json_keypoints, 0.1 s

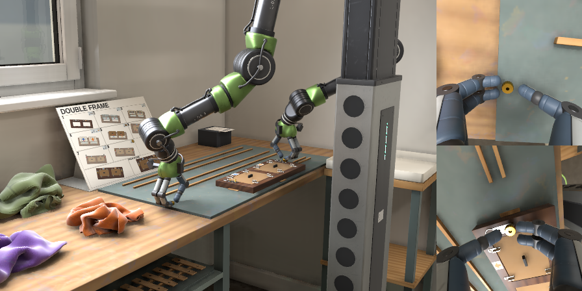R 252 -167 42, 0 0 -100, -98 22 0, 21, tips 0 -20 129, 12 18 130, -12 19 130. L 312 426 9, 0 0 -100, 0 -100 0, 26, tips 0 22 129, 12 -20 131, -12 -21 131. Base. Camera -673 1575 508, 57 -80 -21, -82 -58 0
{"right": {"points": [251.6, -167.5, 162.5, 271.7, -172.0, 42.5, 231.6, -162.9, 42.5], "thumb": [0.0, -19.6, 129.3], "index": [11.5, 18.5, 130.3], "middle": [-11.5, 18.7, 130.4]}, "left": {"points": [312.2, 426.2, 129.4, 312.2, 403.0, 9.4, 312.2, 448.6, 9.3], "thumb": [0.0, 21.9, 129.0], "index": [11.5, -20.5, 130.7], "middle": [-11.5, -21.3, 131.1]}, "base": [0.0, 0.0, 0.000]}

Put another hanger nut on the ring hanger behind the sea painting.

{"right": {"points": [251.8, -167.3, 162.5, 272.2, -171.8, 42.5, 231.6, -162.6, 42.5], "thumb": [0.0, -20.1, 129.1], "index": [11.5, 18.6, 130.2], "middle": [-11.5, 18.5, 130.4]}, "left": {"points": [312.1, 426.3, 128.3, 312.0, 407.2, 8.4, 311.9, 444.4, 8.2], "thumb": [0.0, 18.0, 130.1], "index": [11.5, -15.5, 130.7], "middle": [-11.5, -16.3, 131.1]}, "base": [-0.2, 0.2, 0.000]}
